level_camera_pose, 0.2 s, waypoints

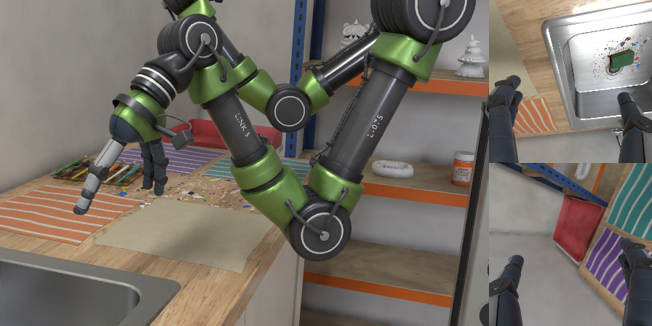R -104 72 1479, 22 64 74, 22 71 -67, 126, tips 0 -75 146, 12 74 147, -12 74 147. L -164 267 771, -24 97 7, -50 -6 -86, 126, tips 0 75 145, 12 -74 147, -12 -74 147. Base. Camera 1330, 1 27 96, 100 -5 0
R474518620522564574522571433126t500500500i500500500m500500500 L459567443476597507450494414126t500500500i500500500m500500500 B500500500

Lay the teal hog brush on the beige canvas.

R460536610503576565552554434126
